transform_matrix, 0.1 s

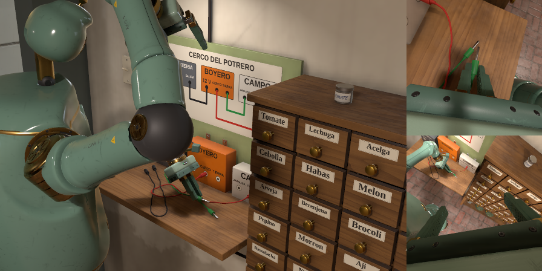R 293 -172 616, 53 42 -73, 84 -36 41, 110. L 459 220 60, 35 -49 -79, -81 -59 1, 12. Base. Camera 34 -1157 849, 29 88 -37, 95 -31 1
right matrix: 0.091 0.840 0.535 0.293 0.833 -0.358 0.421 -0.172 0.545 0.408 -0.733 0.616; gripper: 0.110
left matrix: 0.477 -0.806 0.351 0.459 -0.636 -0.592 -0.495 0.220 0.607 0.012 -0.795 0.060; gripper: 0.012
base: 0.000 0.000 0.000

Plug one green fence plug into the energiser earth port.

right matrix: 0.091 0.840 0.535 0.294 0.833 -0.358 0.421 -0.173 0.545 0.408 -0.732 0.616
left matrix: 0.574 -0.697 0.430 0.463 -0.554 -0.717 -0.423 0.227 0.603 0.005 -0.798 0.069; gripper: 0.000
